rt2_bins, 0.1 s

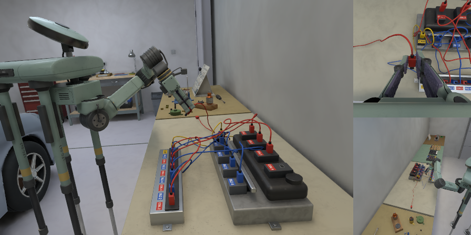R 703 -4 212, 51 16 -84, 31 -95 0, 18. Base. Camera 935 -916 447, -29 91 -29, 96 28 -8

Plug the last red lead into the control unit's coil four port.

0 130 109 132 130 122 128 255 128 128 128
